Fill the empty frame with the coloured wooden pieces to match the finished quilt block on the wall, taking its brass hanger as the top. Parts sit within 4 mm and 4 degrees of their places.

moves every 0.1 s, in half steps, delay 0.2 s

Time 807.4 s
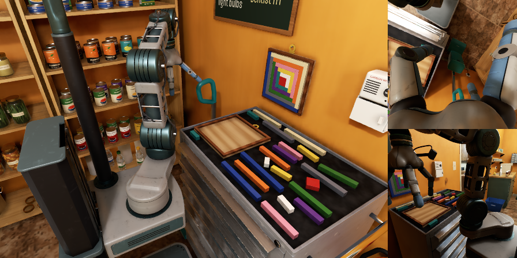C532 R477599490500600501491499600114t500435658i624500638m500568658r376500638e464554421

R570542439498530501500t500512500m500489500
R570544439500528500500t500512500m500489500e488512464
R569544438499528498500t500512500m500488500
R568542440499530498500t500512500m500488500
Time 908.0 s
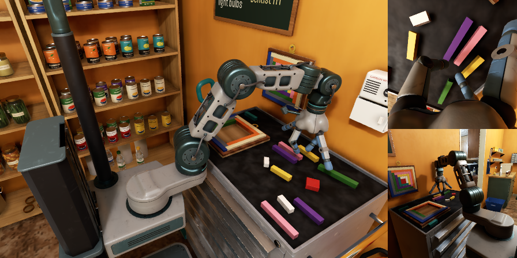C532 R603635424497600499593503536028t500477657i624500638m500523658r376500638e533565415

R584520423502460496500
R562526445501474497500
R537526466501486497500
R516514487
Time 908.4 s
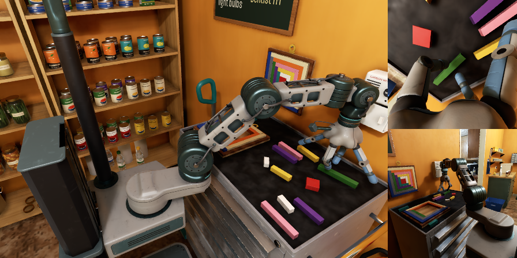C532 R620639407499600500579501561028t500477657i624500638m500523658r376500638e548575405

R505504497
hold
hold
hold
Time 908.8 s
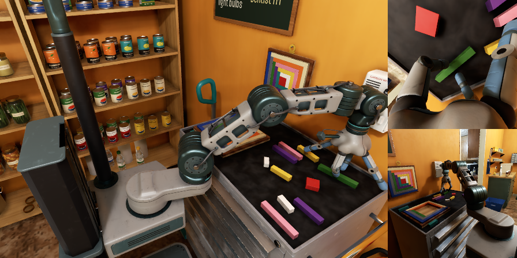C532 R622641406500600500578500563028t500477657i624500638m500523658r376500638e550577404

hold
R500510500t500505500m500495500
R500520500
R500522500t500505500m500495500
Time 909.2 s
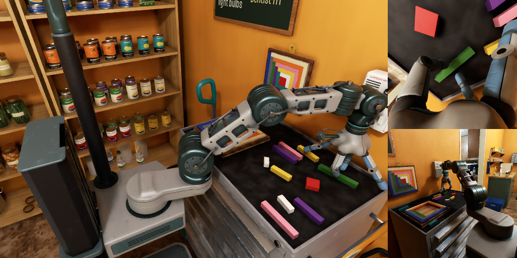C532 R622642406500600500578500563026t500478658i624500638m500522658r376500638e550577404

R498516501t500503500
Rt500503499i499500501m500496498r502500501
R500502500i497500502m500496498r503500503
Rt500502499i497500503r504500504
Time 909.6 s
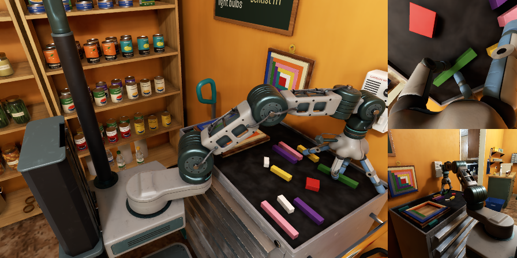C532 R622645406500600500578500563016t500483658i624500639m500518657r376500638e550577404

Ri496500503m500497499r506500505
Ri494500505r504500503
Ri496500503
Ri496500503r503500502
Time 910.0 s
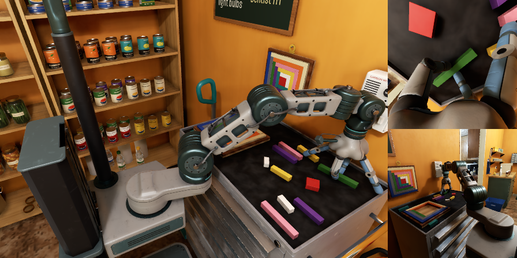C532 R622645406500600500578500563015t500483657i619500643m500517657r382500643e550577404

hold
R500496500
R500480500
R497462502
R482456512500502500500
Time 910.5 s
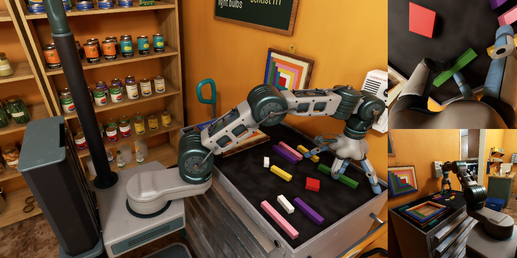C532 R622645406500600500578500563015t500483657i615500645m500517657r385500645e550577404

R458460528498504501500
R426474551497504502500
R402486570497506502500e413438553
R389494576495506503500
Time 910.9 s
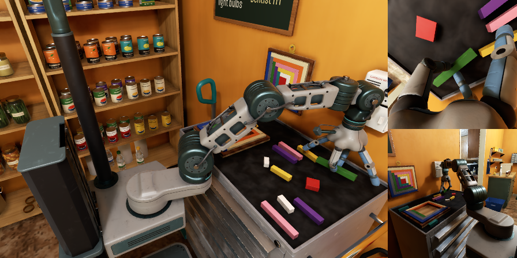C532 R616636410500600499579501561015t500483657i615500645m500517657r385500645e542569408

R386498578495506503500
R387500575496506505500
R387500575496508505500
R388500577496508505500
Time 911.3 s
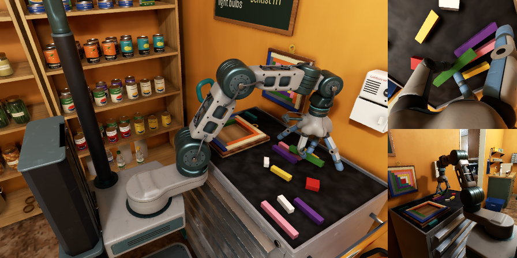C532 R593635426498600497582503558015t500483657i615500645m500517657r385500645e521559419

R389500578496506505500
R388500577494506506500
R388500577496506505500
R388498577496506505500
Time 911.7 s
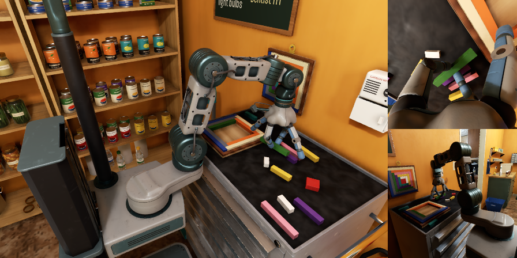C532 R569635442496600494584507553015t500483657i615500645m500517657r385500645e503554425

R388498577496506505500
R389500576496506505500
R396502571498506504500
R421504555
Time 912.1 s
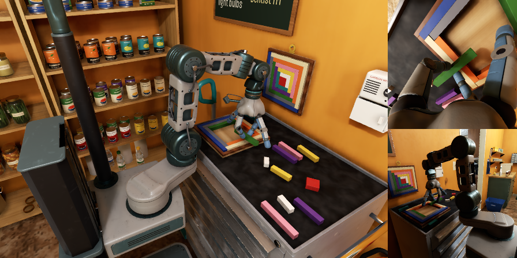C532 R545635459493599491587510549015t500483657i615500645m500517657r385500645e488553429

R449506536499502503500
R476504518
hold
hold
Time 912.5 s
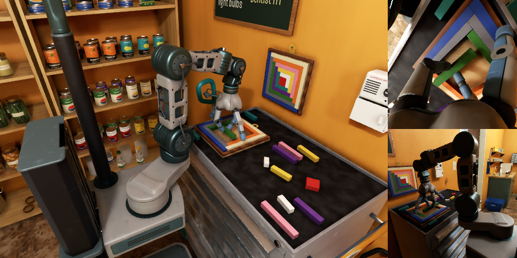C532 R530636469492599490588512546015t500483657i615500645m500517657r385500645e482553431

R502500499501500502500
R502500499
hold
hold
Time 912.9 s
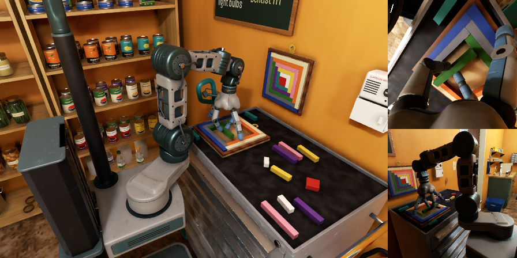C532 R529637470491599490588513546015t500483657i615500645m500517657r385500645e482553431

hold
R500504500508500504500
R500510500515500509500
R501512497512500507500
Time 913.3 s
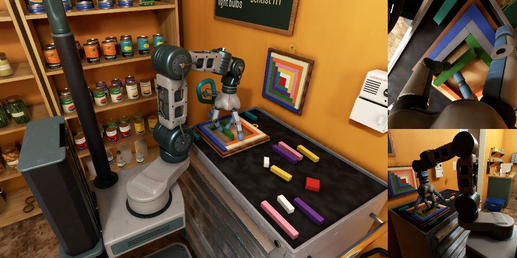C532 R529637470490599492588513547015t500483657i615500645m500517657r385500645e482553431

R501510497
R501506497503500501500
R504502495
R504500495
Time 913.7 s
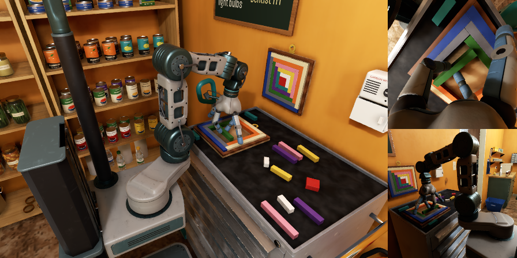C532 R529639470487599498587513547015t500483657i615500645m500517657r385500645e482553430

R502502499
R498512501496500498500
R498520501493500497500
R498518501493500497500
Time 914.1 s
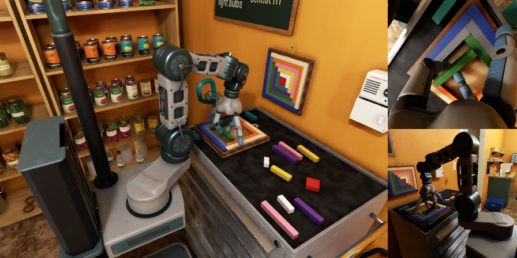C532 R530640469487599497587513547015t500483657i615500645m500517657r385500645e483553430

R499512503495500496500
R498506501
hold
hold
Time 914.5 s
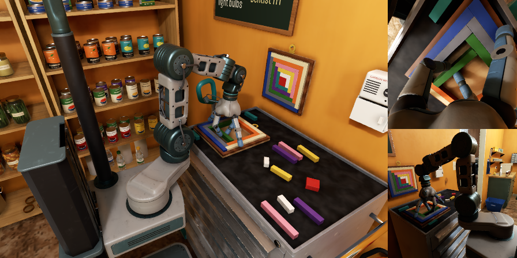C532 R529643469489599494588513547015t500483657i615500645m500517657r385500645e483553432

hold
R500498500t500501500m500499500
R500494500t500501500m500501500
R500488500501498502500t500498500m500502500
R500486500t500495500m500504500e492500503
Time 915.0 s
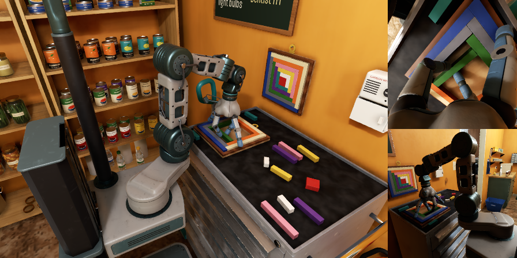C532 R529643469489599494587513547016t500483657i615500645m500517657r385500645e483553432

R496490498t500494500m500504500
R489496495i504500497m500504500r496500497
R481498489i506500495r494500495
R476500485i507500494r493500494
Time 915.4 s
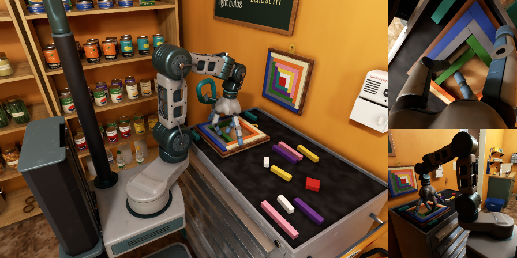C532 R529641469489599494587513548025t500478657i615500645m500521658r385500645e481553432

R471502485r495500496
R474502486
R485500491
R495500496
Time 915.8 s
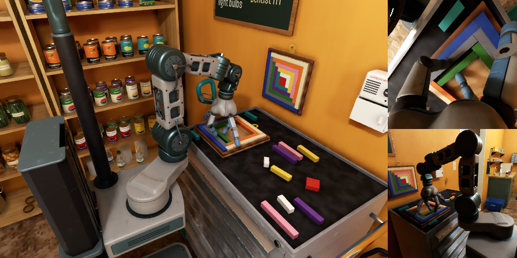C532 R523641467489599494587513548028t500477657i622500640m500523658r378500639e476553428

hold
hold
R503500501
R506496501
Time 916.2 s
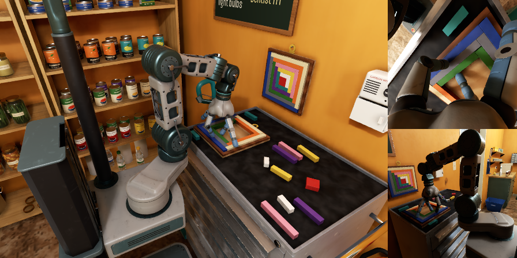C532 R522641466489599494587513548029t500477657i623500639m500524658r377500639e475553428

R510484493
R512472475502500499500
R525474436502500496500i501500499r499500499
R535484398
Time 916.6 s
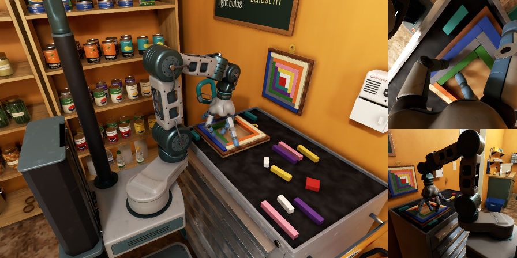C532 R523639465488599494587513548028t500477657i623500639m500524658r377500639e476553428

R543494376502500496500
R544498370
R543500369499500496500
R545500369499500496500
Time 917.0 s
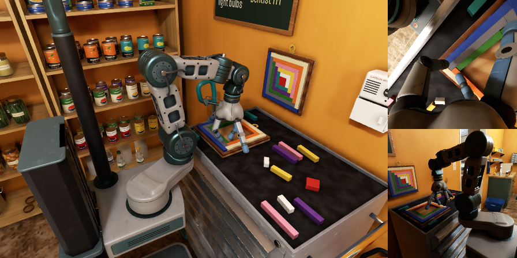C532 R531635443491600497587509548028t500477657i623500638m500524658r376500638e471555418

R547500368501502494500
R546500366
R546500366499500496500
R547500368501500494500
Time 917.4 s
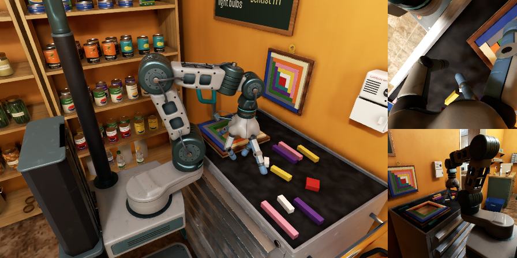C532 R540635415494600498588506547028t500477657i624500638m500524658r376500638e474556413

R545500369501500494500
R544502368499500496500
R545510369499500496500
R544518378499500496500
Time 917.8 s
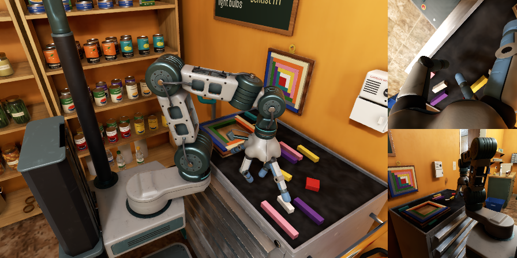C532 R550635387497600500588502548028t500477657i624500638m500524658r376500638e485554405

R533524409
R520526443
R511518476
R504506492499502498500
